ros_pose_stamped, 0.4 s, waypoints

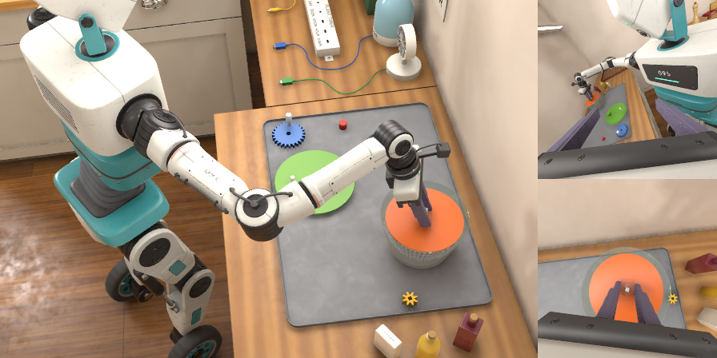R 417 -696 1033, 22 -27 -94, -78 -63 0, 31. L 349 53 1299, -40 -80 -44, -75 56 -34, 128. Base. Camera -345 -1171 2299, 36 49 -79, 76 -65 -6
right_pose: {position: {x: 0.4175, y: -0.6961, z: 1.0332}, orientation: {x: 0.888, y: -0.424, z: 0.160, w: 0.076}}
right_gripper: {position: 0.0310}
left_pose: {position: {x: 0.3491, y: 0.0526, z: 1.2994}, orientation: {x: 0.297, y: -0.796, z: 0.359, w: 0.385}}
left_gripper: {position: 0.1280}
base: {forward: 0.0000, left: 0.0000, turn_left: 0.000}

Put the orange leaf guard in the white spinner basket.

right_pose: {position: {x: 0.4178, y: -0.6963, z: 1.0322}, orientation: {x: 0.886, y: -0.428, z: 0.160, w: 0.077}}
right_gripper: {position: 0.0501}
left_pose: {position: {x: 0.3495, y: 0.0522, z: 1.2998}, orientation: {x: 0.298, y: -0.796, z: 0.359, w: 0.385}}
base: {forward: -0.0005, left: 0.0001, turn_left: 0.000}
